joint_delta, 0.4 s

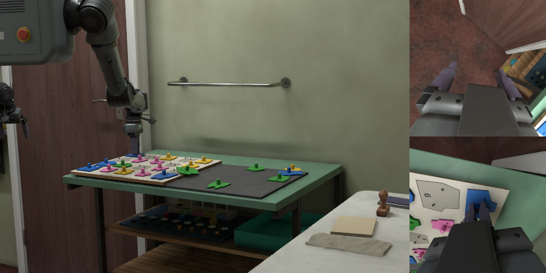R joints 30 -1 -8 55 -31 -84 -55, 572 -158 44, 0 0 -100, 100 5 0, 12. L joints -10 7 16 114 -48 -77 49, 437 330 130, 42 9 -91, 20 -98 0, 94. Torso joints 536. Base. Camera -1808 -1055 503, 96 24 -16, 24 -97 -3

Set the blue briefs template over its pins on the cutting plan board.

R500500499498501502500518 L500500501500499500500500 B500500500
